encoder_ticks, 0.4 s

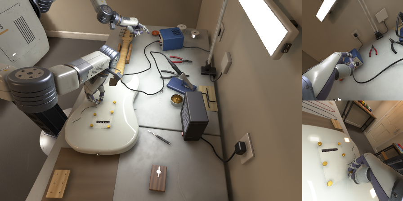R joints 88 2 -109 87 -73 103 30, 405 -11 82, 1 0 -100, -58 -81 0, 2, tips 15 38 125, 24 55 125, 6 56 126, -10 41 57, -22 41 51. L joints 44 98 -75 135 4 -63 106, 430 465 138, 32 20 -93, -79 -48 -37, 0, tips 33 -78 94, 29 -110 121, 5 -40 64, -10 -37 59, -22 -37 54. Torso joints 640. Base. Camera 791 -405 716, -19 58 -79, 95 31 0
3049,2069,807,3039,1221,3221,2395,2,15,38,125,24,55,125,6,56,126,-10,41,57,-22,41,51,2544,3168,1192,3584,2099,1326,3253,0,33,-78,94,29,-110,121,5,-40,64,-10,-37,59,-22,-37,54,640,0,0,2048

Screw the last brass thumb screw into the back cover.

3010,2200,867,3030,1367,3054,2805,0,17,52,120,22,48,123,6,49,123,-10,43,56,-21,41,51,2544,3170,1191,3586,2097,1326,3254,0,33,-78,95,29,-111,121,5,-40,64,-10,-37,59,-22,-37,54,641,0,0,2048
